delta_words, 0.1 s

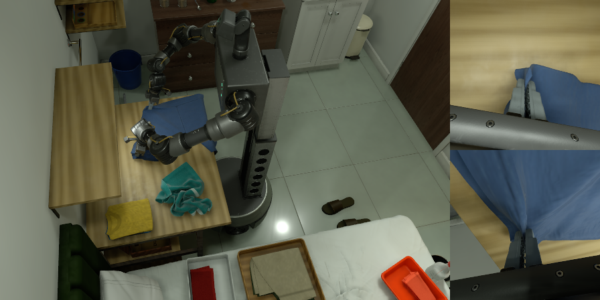R -366 1640 1421, -29 94 -15, 28 -7 -96, 4. L -394 1635 1081, -36 93 0, 0 0 100, 4. Base. Camera 2429, 4 82 56, 100 -5 0

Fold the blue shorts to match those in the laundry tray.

R left 31 up 3 near 6 tipnear 1 ccw 1 tipleft 2 close 2 L left 31 up 5 near 6 cw 1 tipleft 3 close 3 B500500500
